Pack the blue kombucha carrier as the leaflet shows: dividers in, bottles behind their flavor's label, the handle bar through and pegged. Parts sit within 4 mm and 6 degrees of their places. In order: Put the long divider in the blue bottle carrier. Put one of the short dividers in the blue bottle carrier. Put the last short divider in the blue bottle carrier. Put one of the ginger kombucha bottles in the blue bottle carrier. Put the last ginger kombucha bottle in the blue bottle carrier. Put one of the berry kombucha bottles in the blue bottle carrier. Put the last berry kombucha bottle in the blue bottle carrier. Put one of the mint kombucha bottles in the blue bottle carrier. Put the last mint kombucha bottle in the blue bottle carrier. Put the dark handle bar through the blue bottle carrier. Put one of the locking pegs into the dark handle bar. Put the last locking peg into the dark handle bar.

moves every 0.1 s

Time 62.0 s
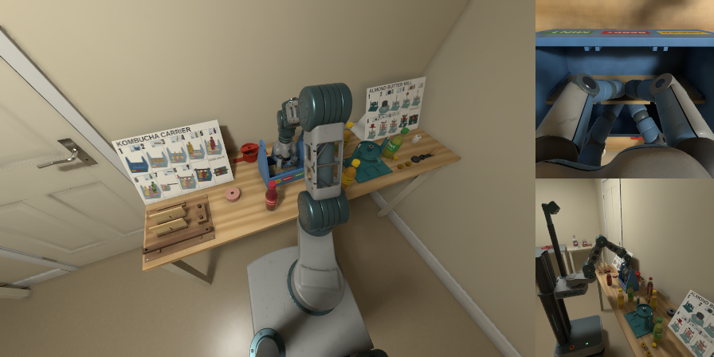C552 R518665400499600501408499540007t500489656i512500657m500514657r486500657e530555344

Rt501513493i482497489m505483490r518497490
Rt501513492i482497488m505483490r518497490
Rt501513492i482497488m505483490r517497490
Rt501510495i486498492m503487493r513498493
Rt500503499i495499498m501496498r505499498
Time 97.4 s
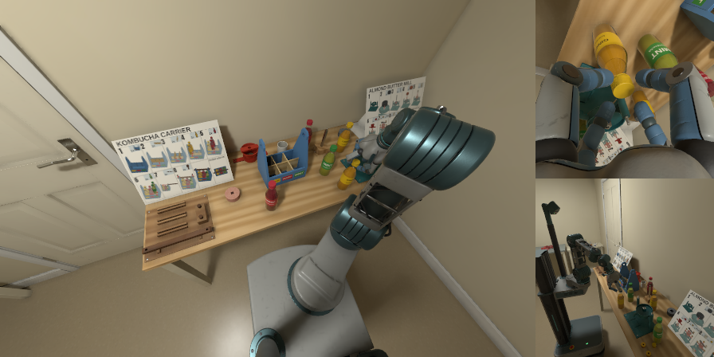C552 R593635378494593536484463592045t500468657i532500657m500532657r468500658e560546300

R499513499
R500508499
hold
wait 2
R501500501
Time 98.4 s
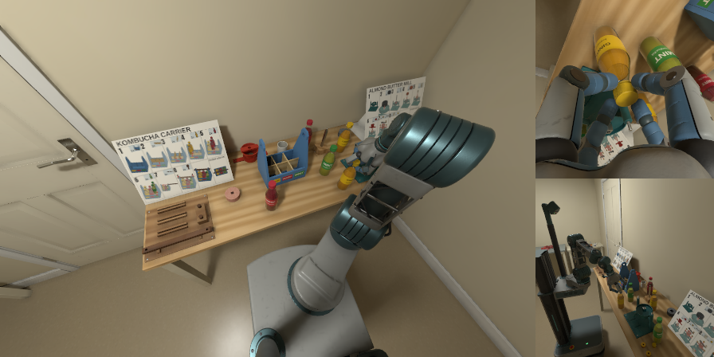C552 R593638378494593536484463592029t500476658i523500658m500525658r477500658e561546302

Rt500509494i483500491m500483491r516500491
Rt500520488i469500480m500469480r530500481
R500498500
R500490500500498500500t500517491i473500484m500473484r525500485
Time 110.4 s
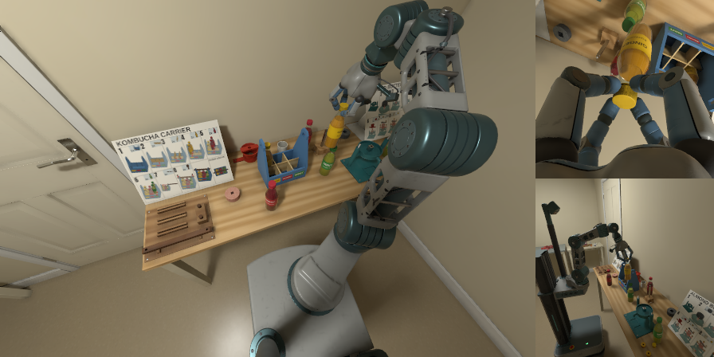C552 R564585394496593537400495502022t500480655i522500656m500521656r479500656e564546305

R459510473500480502500
R459511476499481502500t500522488m501462473r537500474
R459511478499481501500
R458512481499480501500
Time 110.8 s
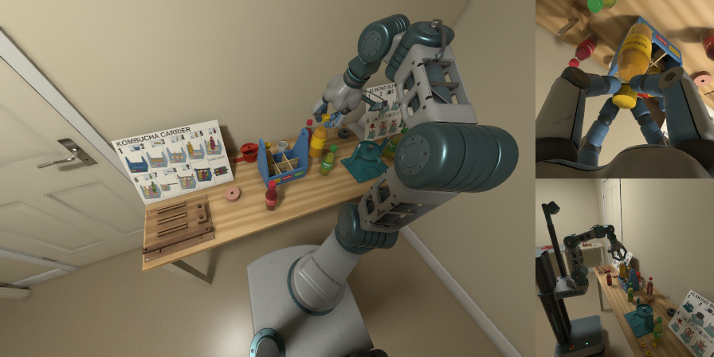C552 R547590384485593534404494474022t500480655i522500656m500521656r479500656e564546296

R458512484500480501500
R461513487500481501500
R460513491500481501500
R461513495499481500500
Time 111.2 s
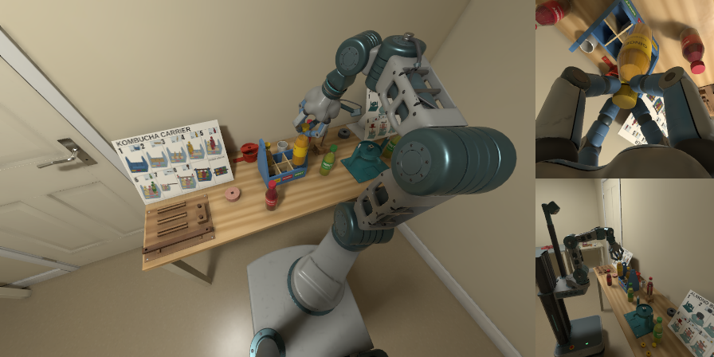C552 R530595379476593528415493448022t500480655i522500656m500521656r479500656e562546295

R463514500500481500500
R465517505500482501500
R467521510500482501500
R471525514500482500500
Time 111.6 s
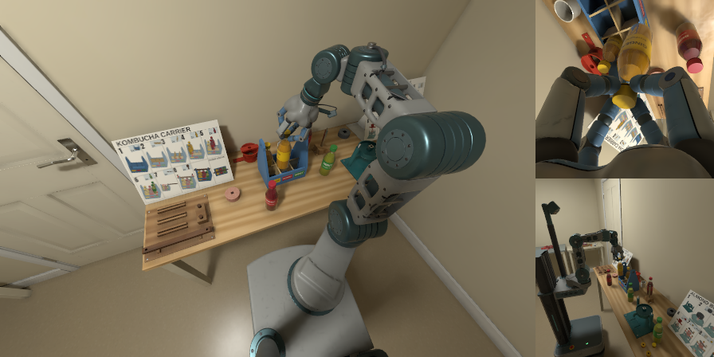C552 R515604382469593520432493427022t500480655i522500656m500521656r479500656e559546302

R476528516500483500500
R483525514501487501500
R490519510501491501500
R496509505m501462473
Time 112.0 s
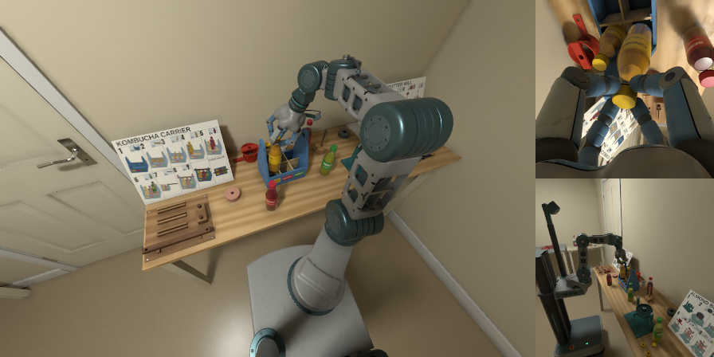C552 R508614387466593514446492416022t500480655i522500656m500521656r479500656e555546313

R499502501m501462473
Rm501462473
Rm501462473
Rm501462473
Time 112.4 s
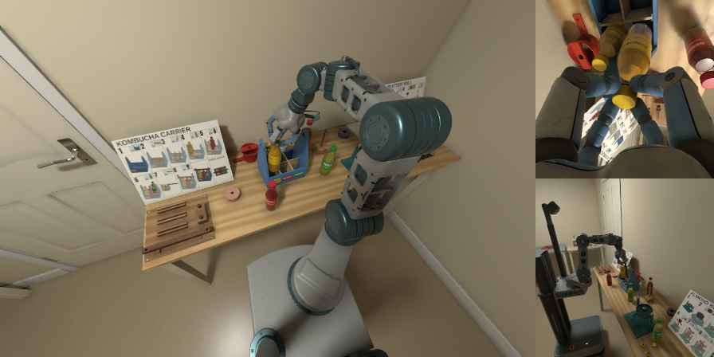C552 R508614387466593514446493416022t500480655i522500656m500521656r479500656e555546313

R500502500i461500471m501462472
R498507501499500501500m501462472
R497511501m501462472
R498512500500500501500t500521488m501462472
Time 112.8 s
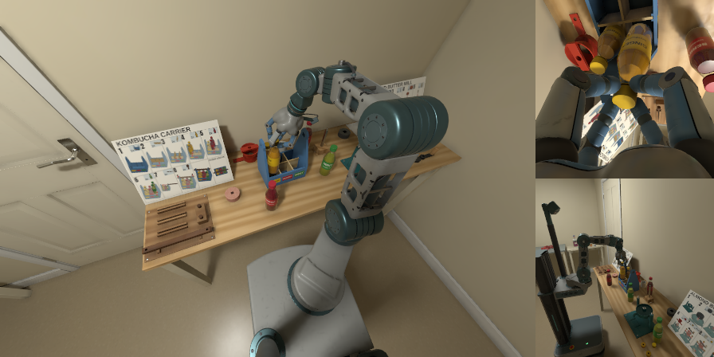C552 R507618387465593513446491416022t500480655i522500656m500521656r478500656e555546314

R500514499500500501500m501462472
R501518499m501462472
R500523500m502462472
R500527500m502462472
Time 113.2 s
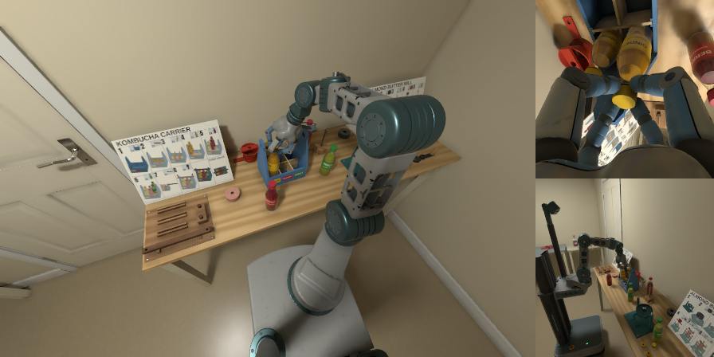C552 R507627388464592513446491416022t500480655i522500656m500521656r478500656e555547315

R500527499m502462472
R501524499m502462472
R501517499m502462472
Rm502462472
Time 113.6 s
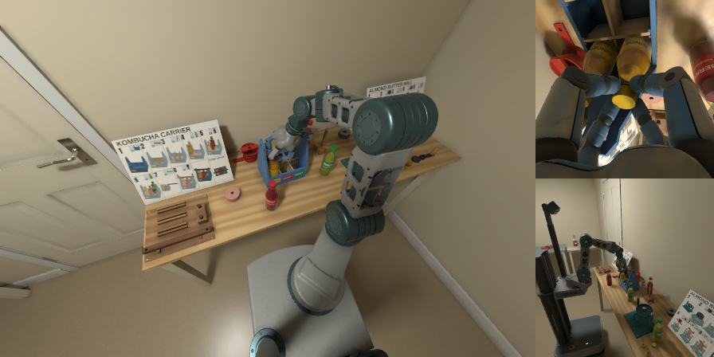C552 R507636387464592513446491416022t500480655i522500656m500521656r478500656e554547318

R500500500m502462472
Rm502462472
Rm502462472
R500499500t500516492i469500481m501470481r530500482
Rt500506498i489500495m501489495r511500495
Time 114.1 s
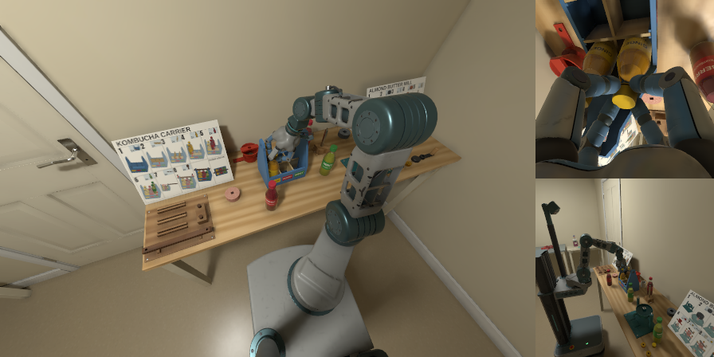C552 R507636388464592513446491416023t500480655i522500656m500521656r478500656e554547318

Rt500499500i501500500m500501500r499500500
Rt500497500i503500500m500503500r497500500
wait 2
R500499499
R501490499
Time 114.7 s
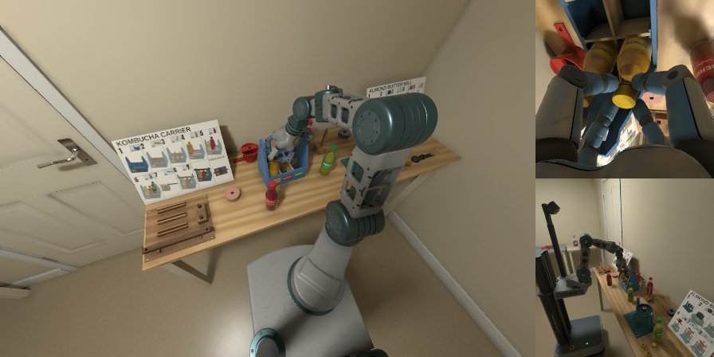C552 R507636387464592513446491416029t500476656i525500657m500525656r475500657e554547318

R501482500
R501483499499502500500
R501489497498504499500i501500500m500501500
R506491491496506498500t500497501i502500500m500502500r498500500
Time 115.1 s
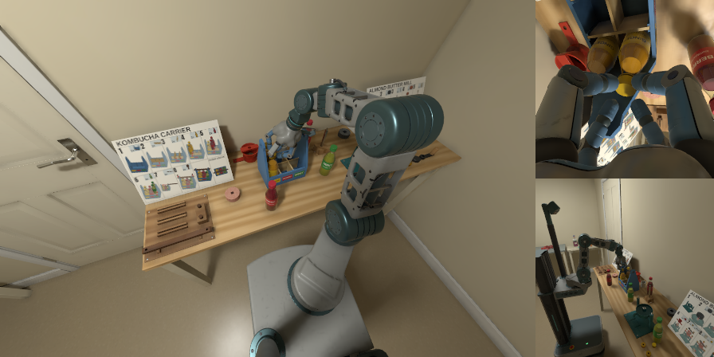C552 R507630387465593513443490418029t500476656i525500657m500525656r475500656e554547316

R510490482495508498500t500493502i506500501m500506501r494500501
R512489470495510498500t500493502i506500501m500506501e512497473
R510490461495510498500t500495501r495500501
R504492455494511497500
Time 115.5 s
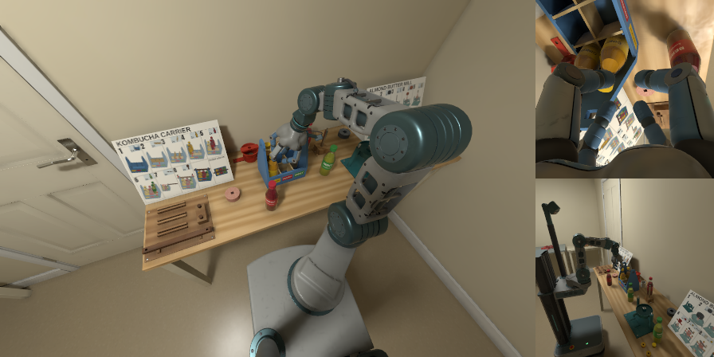C552 R512626375469594512432487428042t500470657i531500657m500530657r470500657e559546305

R495496453493512497500
R487502455493513497500t500499500i501500500
R484506459493512497500m500501500
R484507468494509497500
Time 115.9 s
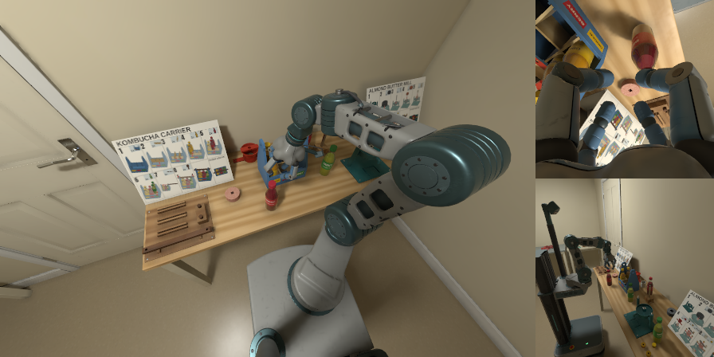C552 R508626357475596509420484443044t500468658i532500658m500531657r468500658e563547293

R486506478495507498500
R492504488
hold
hold
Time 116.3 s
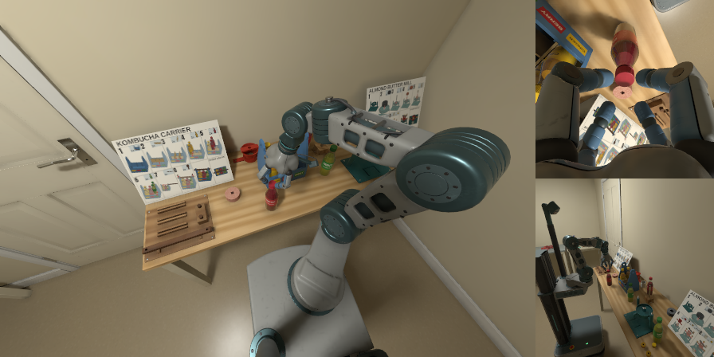C552 R505628350477597506416484449045t500468658i532500658m500532657r468500658e564548293

hold
R500506500
R500513499
R500517499
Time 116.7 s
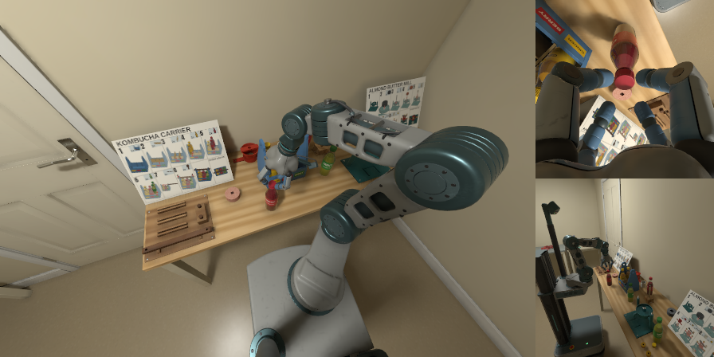C552 R505630350477597506416483448045t500468658i532500658m500532657r468500658e563547293

R500517499
R500515499
R500512500
R500507500
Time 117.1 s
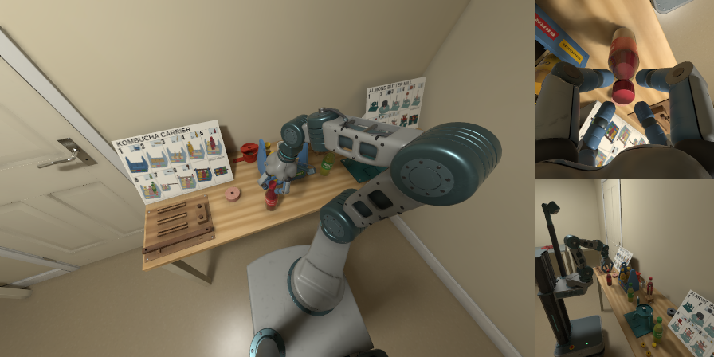C552 R505637350477597506416483448045t500468658i532500658m500532657r468500658e562547295

hold
hold
hold
Rt500512500i488500500m500489500r512500500
Rm500488500
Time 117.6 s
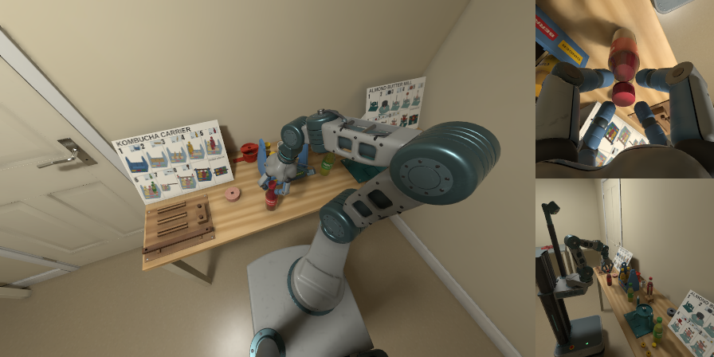C552 R505637350477597506416483448041t500470658i530500658m500531657r470500658e562547295

Rt500511500i488500500m500488500r512500500
Rt500502498i495500497m500496498r505500497
Rt500509494i486500492m500485492r516500491
Rt500514491i479500487m500478487r523500486
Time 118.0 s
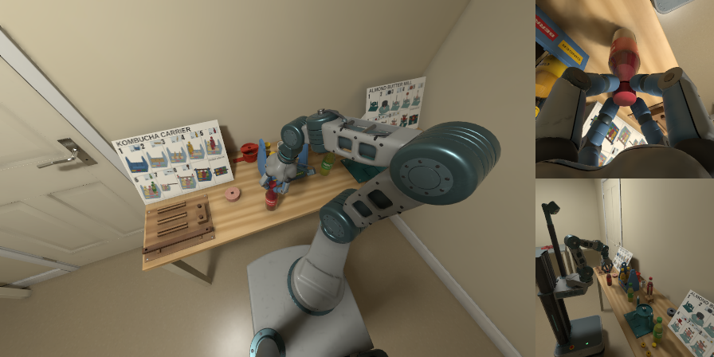C552 R505637350477597506416483448026t500478657i522500657m500523657r477500657e562547295

R500495500t500515492i478500487m500477487r524500486
R500486501500501500500t500516492i475500485m500474485r527500484
R504478504500504500500t500518490i472500483m500472482r529500482
R509474510500506500500t500517491i474500484m500473484r528500483
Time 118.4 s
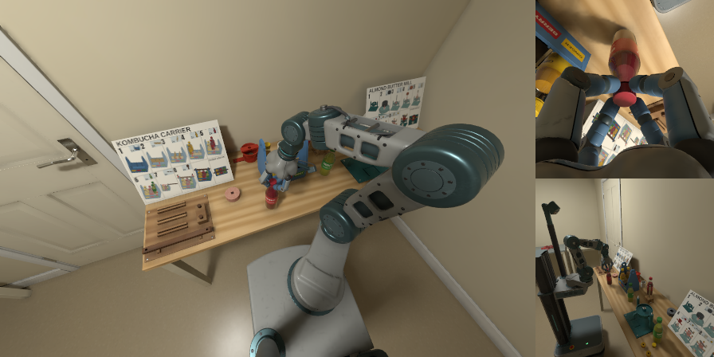C552 R505633350478597506415483450024t500479656i521500656m500522656r478500657e563547294

R516470516500508500500t500519489i471500481m500470481r531500480
R522466523500508499500t500522487i467500477m500467477r535500476
R526466528500508499500t500524485i464500474m500464474r538500473
R528470532499508499500
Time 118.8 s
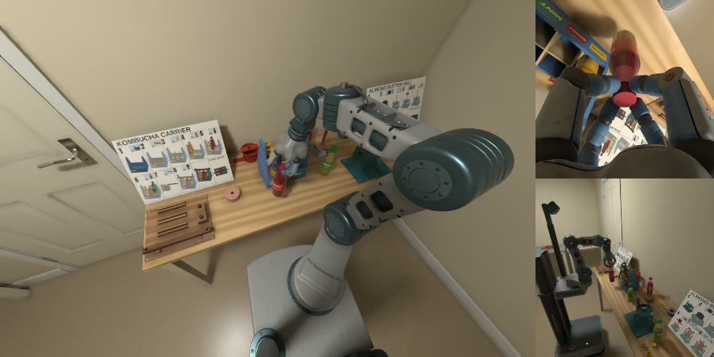C552 R514619360479597509410484460023t500479656i520500656m500521656r478500656e562547293

R528475535499507500500
R526480540500507500500
R521486544500507499500
R515492548500507499500
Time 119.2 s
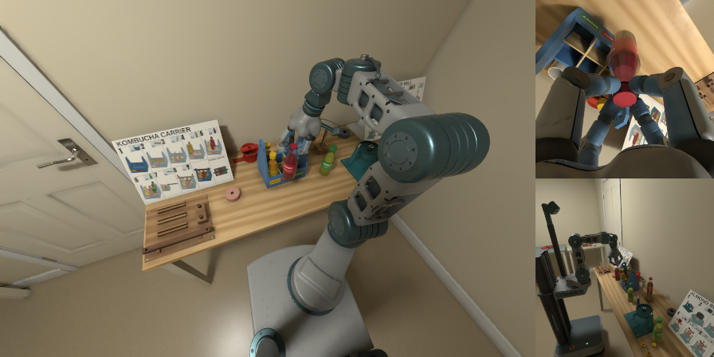C552 R524611376481598510406484470023t500479655i520500656m500521656r479500656e559546303

R505497550500507500500
R495500550501508500500
R485503547501508499500
R477505543501507499500
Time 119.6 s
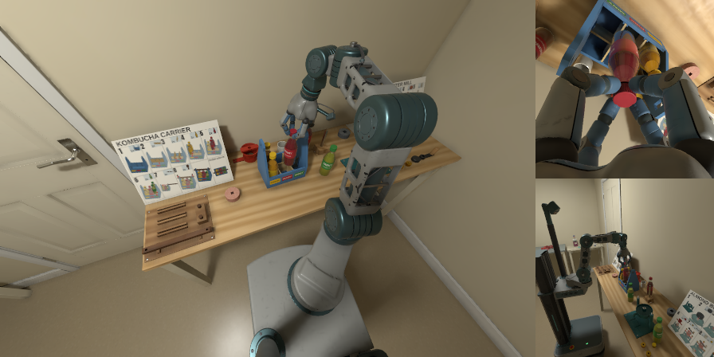C552 R524611397482598511403485481023t500479655i520500656m500521656r479500656e554548322

R475506534501506500500
R477505524501505500500
R484502513
R492500505
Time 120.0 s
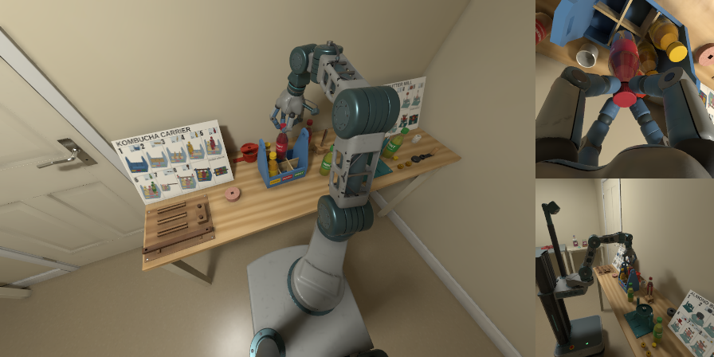C552 R515614408484598512402485487023t500479655i520500656m500521656r479500656e547551333

R498499500501501500500
hold
Rt500523487m499463474
hold
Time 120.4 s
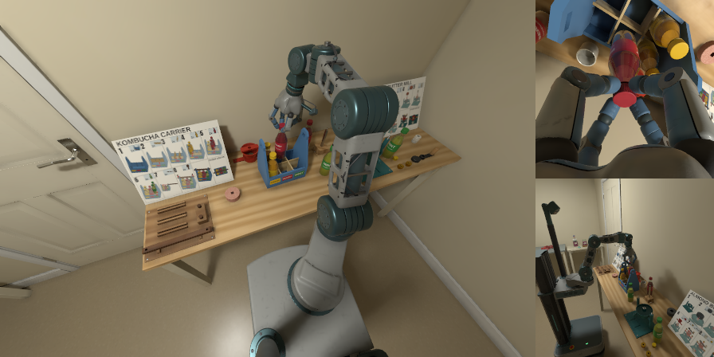C552 R515614408484598513402485488023t500479655i520500656m500521656r479500656e547551332

hold
R499504500
R499509500500500501500
R499512500
